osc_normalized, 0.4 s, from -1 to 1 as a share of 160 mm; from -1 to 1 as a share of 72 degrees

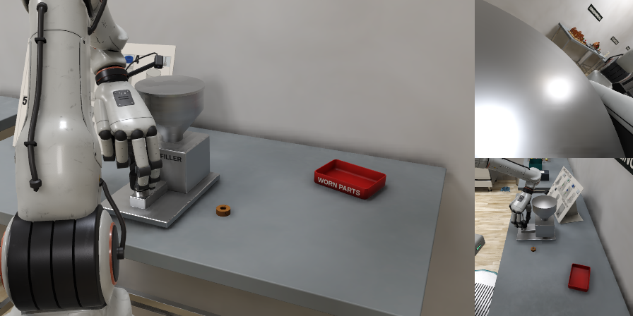R 424 290 83, 0 -1 -100, -41 -91 1, 39, tips 20 36 177, 34 95 178, 9 96 177, -15 60 80, -31 59 73. Base. Camera -225 -498 566, 71 58 -40, 64 -77 1

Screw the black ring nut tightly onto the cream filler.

[0.002, -0.007, 0.001, -0.001, 0.000, 0.555, 0.32, 0.002, -0.029, 0.001, 0.001, 0.024, 0.000, 0.000, 0.015, 0.001, 0.001, 0.007, 0.001, 0.000, 0.000, 0.000, 0.000, 0.000, 0.000]
